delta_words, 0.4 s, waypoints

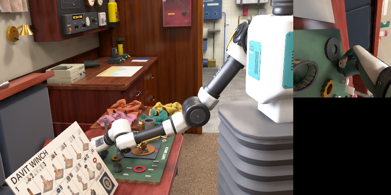R -245 647 1254, -11 81 58, -98 1 -20, 13, tips 15 28 125, 15 67 126, 7 44 68, -10 40 61, -21 40 55. Base. Camera 677, -1 28 96, 100 4 0

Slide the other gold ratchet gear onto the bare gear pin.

R right 1 up 8 tipaway 0 close 13t501509498i501490498m500500496r499501497l500501497 B500500500
